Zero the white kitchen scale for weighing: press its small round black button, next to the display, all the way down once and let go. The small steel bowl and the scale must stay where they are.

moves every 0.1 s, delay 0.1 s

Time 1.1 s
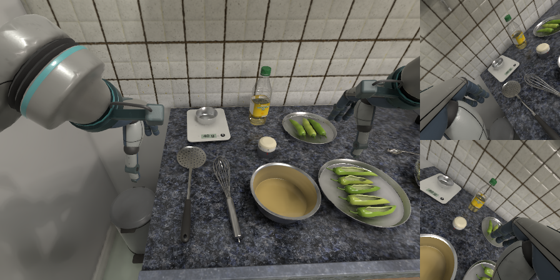C541 R569569336500600499506501600093t515490622i521603619m504605623r487605619l472601598e616577266 L468567320500600501494500400093t515510622i521397619m504395623r487394619l472398598e389541259

hold
Lt507496501i500497499m500499500
Lt534477501i501491496m500490498r500496499
Lt556447489i503477487m500481494r498486493l497496497
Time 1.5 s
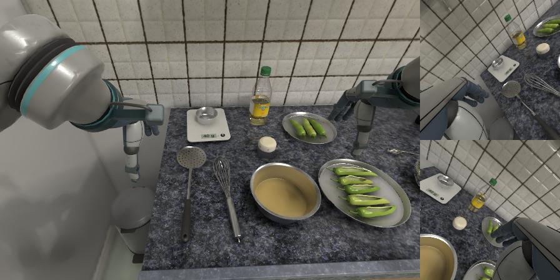C541 R569569336500600499506501600093t515490622i521603619m504605623r487605619l472601598e616577266 L468567320500600500494500400093t519508623i521395619m504394623r487394619l472398598e389541259

Lt552421469i505470479m500465482r497476485l494491493
Lt517412454i504473478m500469481r496470477l491485487
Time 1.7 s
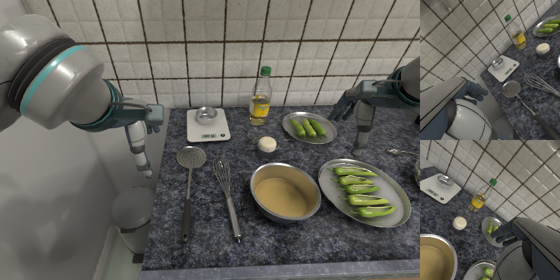C541 R569569336500600499506501600093t515490622i521603619m504605623r487605619l472601598e616577266 L468567320500600500494500400082t560479620i523381612m504382620r487386616l470396597e389541259

Lt487431459r497478480l491485485
Lt482464478i501497497m501491492r498492493l495494493
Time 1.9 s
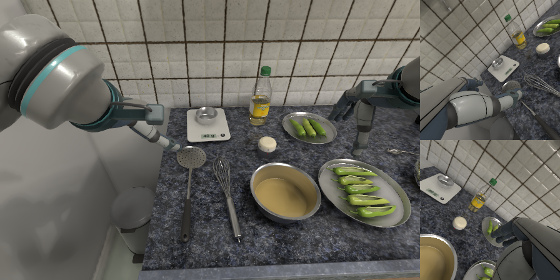C541 R569569336500600499506501600093t515490622i521603619m504605623r487605619l472601598e616577266 L468567320499600500494500400045t577422589i526364597m504359606r484366602l465387590e389541259

Li499505505m500496496r499498498l498498498
Lt495507507i493526521m500517512r500506506l499502502
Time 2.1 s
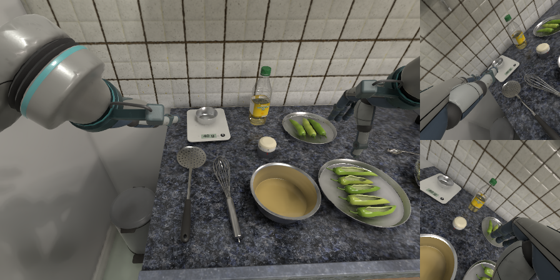C541 R569570336500600499506501600093t515490622i521603619m504605623r487605619l472601598e616577266 L468567320499600500494500400026t562400575i526362595m504355602r483362597l461382584e389541259

Lt491521512i491556527m499565521r502542521l500515511
Lt480535511i493575519m501596500r506588507l509556516
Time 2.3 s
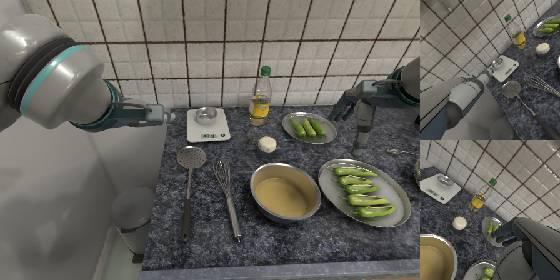C541 R569570336500600499506501600093t515490622i521603619m504605623r487605619l472601598e616577266 L468567320499600501494500400018t559402580i522376608m504363609r483365600l461383585e389541259

Lt469544500i497560507m502588473r508596477l517577496
Lt471537495i500533498r506565465l517567477
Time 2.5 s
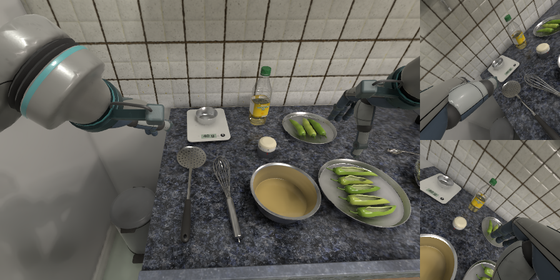C541 R569570336500600499506501600093t515490622i521603619m504605623r487605619l472601598e616577266 L468567320499600500494500400000t546423588i517426623m507430618r487424617l465415602e389541259

Lt480524493i500510498m500519478l514533472
Lt492510498i500502499l508509483
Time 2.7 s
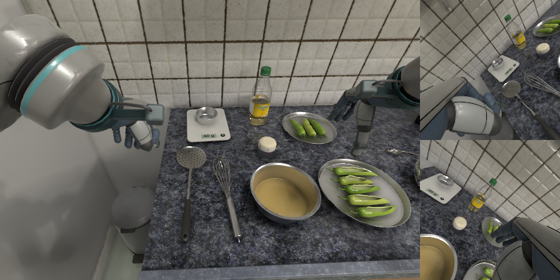C541 R569570336500600499506501600093t515490622i521603619m504605623r487605619l472601598e616577266 L468567320499600500494500400000t528448584i517444621m505461592r491465587l477463583e389541259

Lt497502498i500503499m501502496r500503493l502503492
L503503507t498502498i501505499l501502496
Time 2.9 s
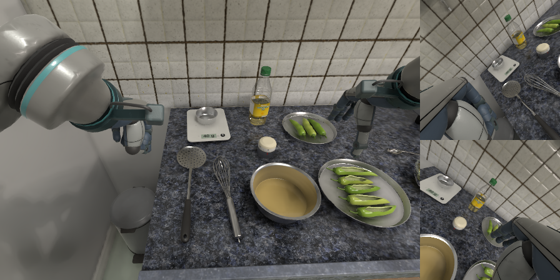C541 R569570336500600499506501600093t515490622i521603619m504605623r487605619l472601598e616577266 L468567320500600500494500400000t523453582i517445621m506463589r491467583l480466574e389541259

L508507517502501500500
L514513530503502500500
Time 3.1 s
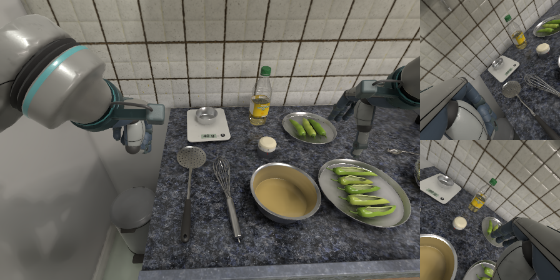C541 R569569336500600499506501600093t515490622i521603619m504605623r487605619l472601598e616577266 L469568322500600501493501400000t522454581i518448620m506463587r491469579l480468571e390541262

L518518540503502499500
L520521544504502499500
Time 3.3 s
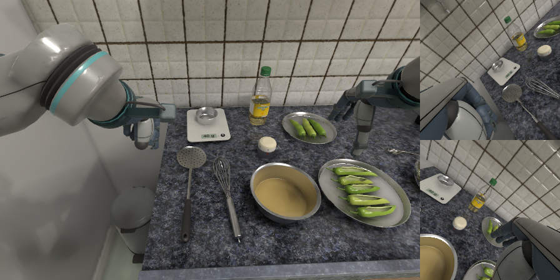C541 R569569336500600499506501600093t515490622i521603619m504605623r487605619l472601598e616577266 L472571330500600503492503400000t522455580i518450619m506464586r491469578l481468571e393540267

L520521545505502499500
L520522545505502499500
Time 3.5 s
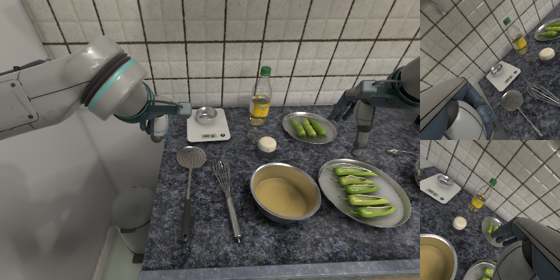C541 R569570336500600499506501600093t515490622i521603619m504605623r487605619l472601598e616577266 L477576339500600506490506401000t522455580i518450619m506464586r491469578l481468571e397541273

L521523545505502499500
L521524545505502499500e521512528
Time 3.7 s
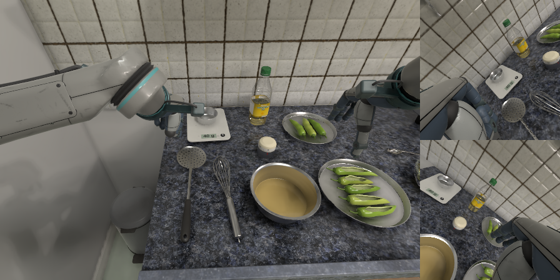C541 R569569336500600499506501600093t515490622i521603619m504605623r487605619l472601598e616577266 L481580349501600509489509401000t522455580i518450619m506464586r491469578l481468571e402542279

L520524544505502499500
L520526544506502498500
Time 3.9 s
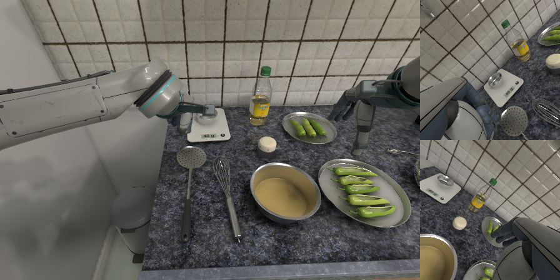C541 R569569336500600499506501600093t515490622i521603619m504605623r487605619l472601598e616577266 L486585359501599512487512402000t522455580i518450619m506464586r491469578l481468571e407545285

L520527544506502498500
L519527543505502499500
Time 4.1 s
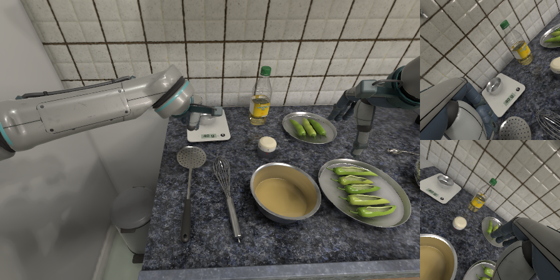C541 R569569336500600499506501600093t515490622i521603619m504605623r487605619l472601598e616577266 L490591369503599515486516402000t522455580i518450619m506464586r491469578l481468571e413548290

L519529542505502499500
L519531541505502499500
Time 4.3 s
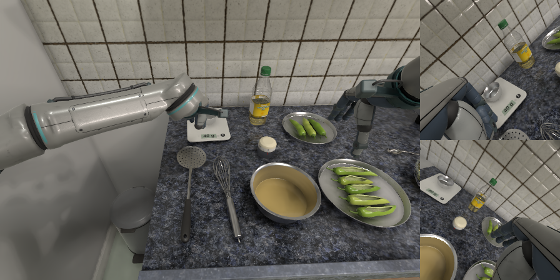C541 R569569336500600499506501600093t515490622i521603619m504605623r487605619l472601598e616577266 L494597378503598518484518403000t522455580i518450619m506464586r491469578l481468571e419552295

L518532541505502499500e528528519
L517533539505502499500
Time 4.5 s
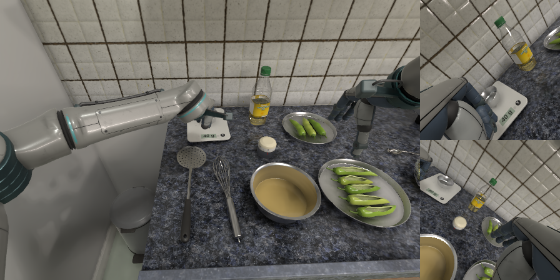C541 R569569336500600499506501600093t515490622i521603619m504605623r487605619l472601598e616577266 L499604387504598521483521404000t522455580i518450619m506464586r491469578l481468571e425558300

L516536537506502499500
L515536534506502499500
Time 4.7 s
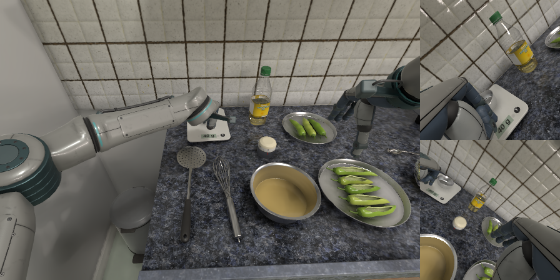C541 R569569336500600499506501600093t515490622i521603619m504605623r487605619l472601598e616577266 L502611396505597524481524405000t522455580i518450619m506464586r491469578l481468571e432564303

L513536530505502499500
L509530523504501499500
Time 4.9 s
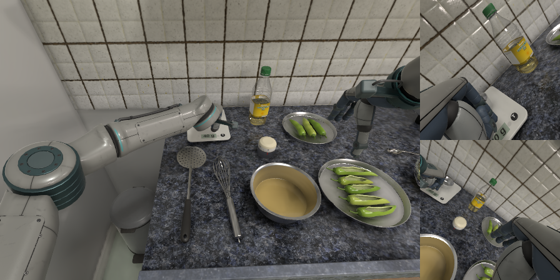C541 R569569336500600499506501600093t515490622i521603619m504605623r487605619l472601598e616577266 L506619403506596527480528406000t522455580i518450619m506464586r491469578l481468571e439570305

L506523515503501499500
L504514509
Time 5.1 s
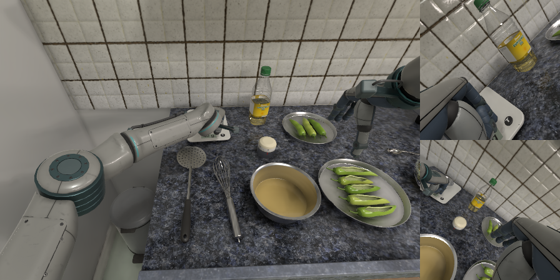C541 R569570336500600499506501600093t515490622i521603619m504605623r487605619l472601598e616577266 L507625408507595529479530407000t522455580i518450619m506464586r491469578l481468571e443575305

hold
hold
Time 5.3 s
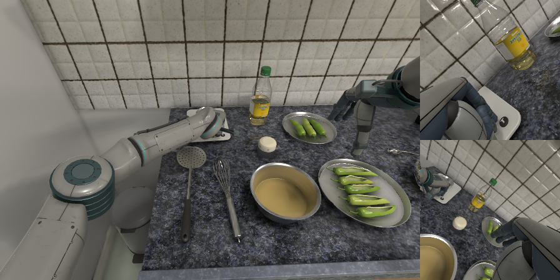C541 R569569336500600499506501600093t515490622i521603619m504605623r487605619l472601598e616577266 L508627409507595530479531407000t522455580i518450619m506464586r491469578l481468571e445576305

hold
hold
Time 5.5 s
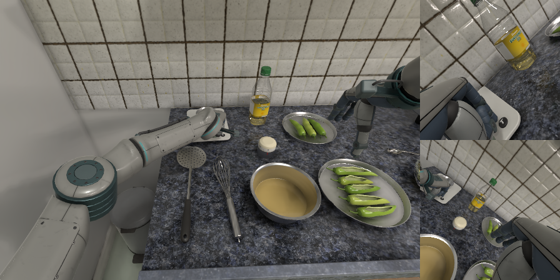C541 R569569336500600499506501600093t515490622i521603619m504605623r487605619l472601598e616577266 L508627409507595530479531407000t522455580i518450619m506464586r491469578l481468571e445576305

L500500499
L501501498
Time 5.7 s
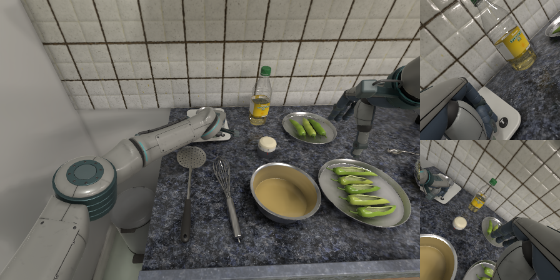C541 R569569336500600499506501600093t515490622i521603619m504605623r487605619l472601598e616577266 L508627409507595530479531407000t522455580i518450619m506464586r491469578l481468571e444576305

L501501497
L501500496
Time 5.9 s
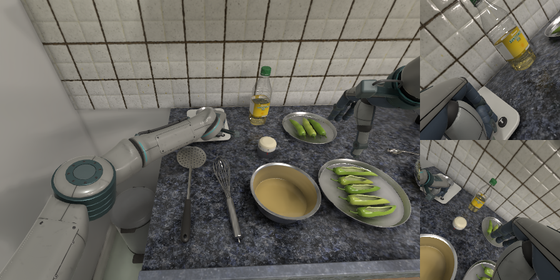C541 R569569336500600499506501600093t515490622i521603619m504605623r487605619l472601598e616577266 L509627408507595530479531407000t522455580i518450619m506464586r491469578l481468571e444576305

L501500497
L501501497
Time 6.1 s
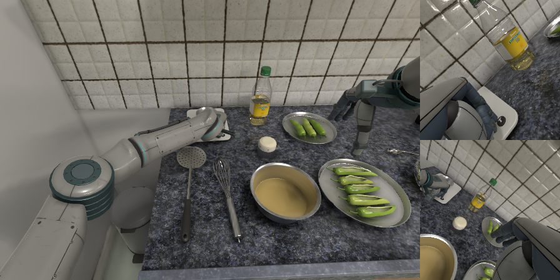C541 R569569336500600499506501600093t515490622i521603619m504605623r487605619l472601598e616577266 L509627408507595530479531407000t522455580i518450619m506464586r491469578l481468571e443575305

L501502497
L500504499
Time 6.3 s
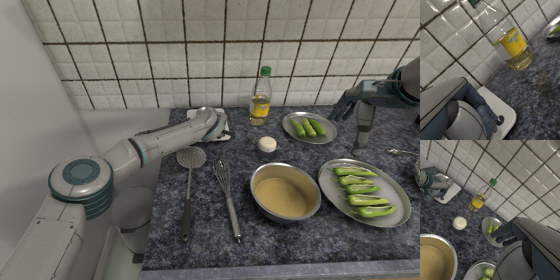C541 R569569336500600499506501600093t515490622i521603619m504605623r487605619l472601598e616577266 L509628407507595530479531407000t522455580i518450619m506464586r491469578l481468571e443575305

L500505500
L500506500
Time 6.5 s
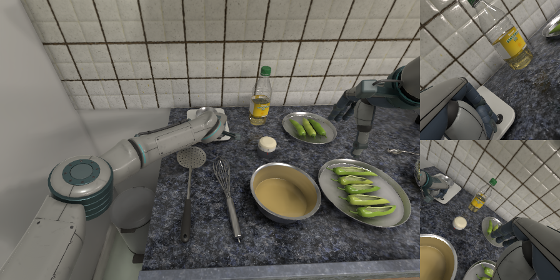C541 R569569336500600499506501600093t515490622i521603619m504605623r487605619l472601598e616577266 L509629407507595530479531407000t522455580i518450619m506464586r491469578l481468571e443576305

L500506500
L500506500
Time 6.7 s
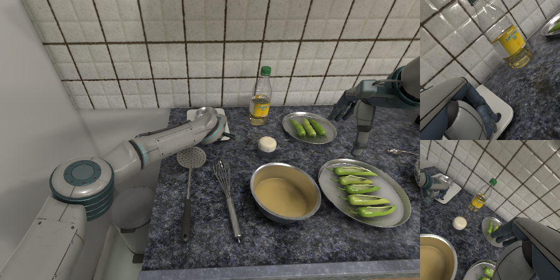C541 R569569336500600499506501600093t515490622i521603619m504605623r487605619l472601598e616577266 L509630407507595530479531407000t522455580i518450619m506464586r491469578l481468571e443576305

L500507500
L500510500
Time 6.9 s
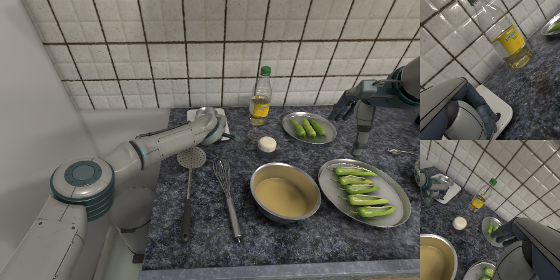C541 R569569336500600499506501600093t515490622i521603619m504605623r487605619l472601598e616577266 L509630407508595531479532408000t522455580i518450619m506464586r491469578l481468571e443577306

L500512500i499501500
L500501501
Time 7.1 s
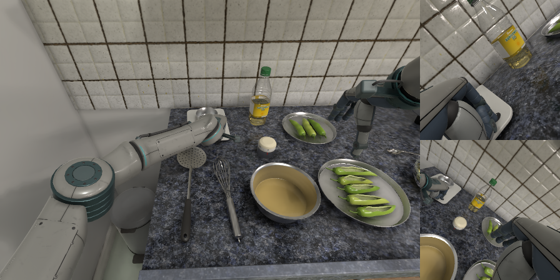C541 R569569336500600499506501600093t515490622i521603619m504605623r487605619l472601598e616577267 L509630408508595532479533408000t522455580i518449620m506464586r491469578l481468571e443577306

hold
Li500502499
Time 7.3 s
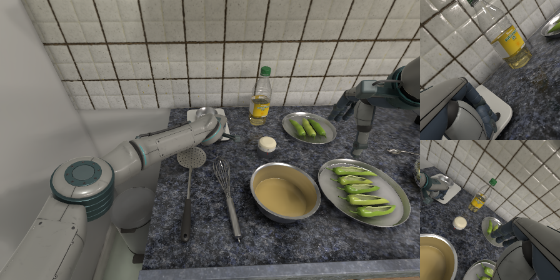C541 R569570336500600499506501600093t515490622i521603619m504605623r487605619l472601598e616577266 L509630407507595531479531407000t522455580i518450619m506464586r491469578l481468571e443576305

hold
hold
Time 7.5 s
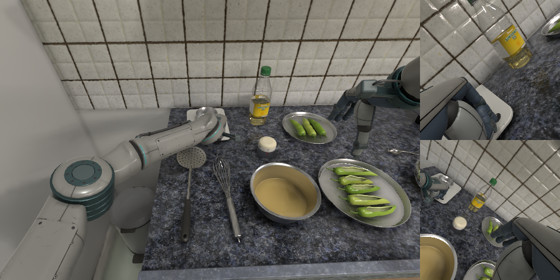C541 R569569336500600499506501600093t515490622i521603619m504605623r487605619l472601598e616577266 L509630407507595531479531407000t522455580i518450619m506464586r491469578l481468571e443576305

hold
L500493500i500503499
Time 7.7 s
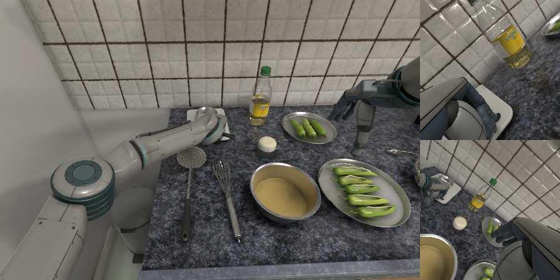C541 R569569336500600499506501600093t515490622i521603619m504605623r487605619l472601598e616577266 L509630407507595531479531407000t522455580i518450619m506464586r491469578l481468571e443576305

L500482499
L498468496
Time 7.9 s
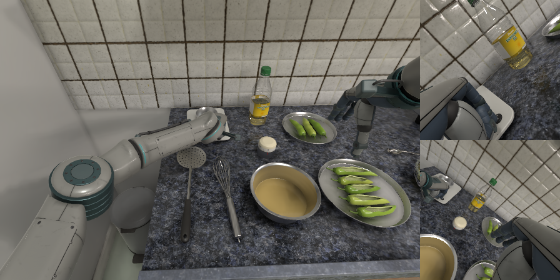C541 R569569336500600499506501600093t515490622i521603619m504605623r487605619l472601598e616577266 L509626407507595530479531407000t522455580i518452618m506464586r491469578l481468571e443574305

L496458491i500500501
L491455481
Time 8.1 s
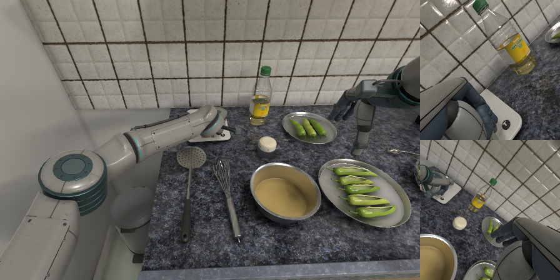C541 R569569336500600499506501600093t515490622i521603619m504605623r487605619l472601598e616577266 L508618405507595530479531407000t522455580i518452618m506464586r491469578l481468571e440569304

L487459472i500498501
L484467468e464476488
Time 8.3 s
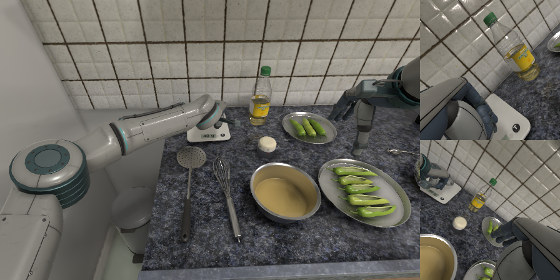C541 R569569336500600499506501600093t515490622i521603619m504605623r487605619l472601598e616577266 L505608399507595531479532408000t522455580i518451619m506464586r491469578l481468571e432562302

L484474467e466482487
L488483473
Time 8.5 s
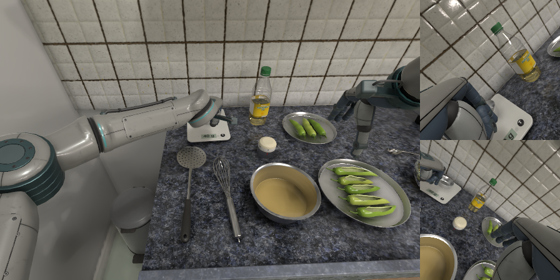C541 R569570336500600499506501600093t515490622i521603619m504605623r487605619l472601598e616577266 L502603392507595531479532408000t522455580i518450619m506464586r491469578l481468571e425558300

L492491481
L496497491
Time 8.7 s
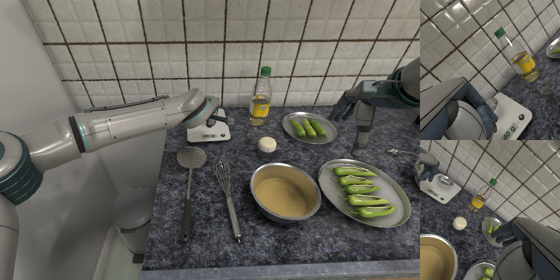C541 R569570336500600499506501600093t515490622i521603619m504605623r487605619l472601598e616577266 L500601387507595531479532407000t522455580i518450619m506464586r491469578l481468571e421556298

hold
L500501500
